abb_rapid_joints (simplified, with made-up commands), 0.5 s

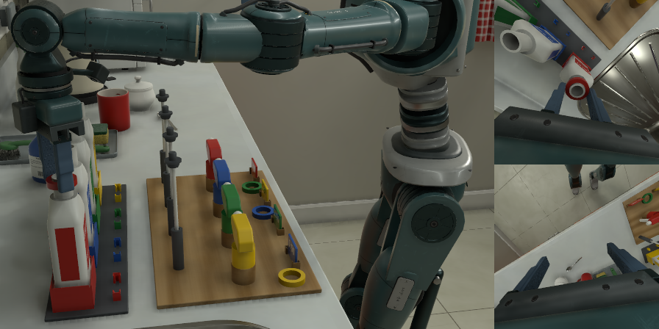R joints 121 50 -95 115 -64 98 -114, 370 -190 317, 0 0 -100, 0 100 0, 110. L joints 94 52 -88 37 -93 95 -149, 541 554 200, 0 0 -100, -71 70 0, 41. Torso joints 492. Base. Camera 166 1354 569, 13 -91 -38, -99 -14 0
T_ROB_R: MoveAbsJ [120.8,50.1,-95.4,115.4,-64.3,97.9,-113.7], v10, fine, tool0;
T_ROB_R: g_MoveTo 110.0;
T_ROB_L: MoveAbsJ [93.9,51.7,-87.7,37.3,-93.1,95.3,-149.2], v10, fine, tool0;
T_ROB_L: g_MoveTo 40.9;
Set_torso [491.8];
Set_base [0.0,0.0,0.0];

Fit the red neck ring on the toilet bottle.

T_ROB_L: MoveAbsJ [92.0,51.5,-87.5,36.7,-92.5,93.9,-149.6], v40, fine, tool0;
T_ROB_L: g_MoveTo 30.9;
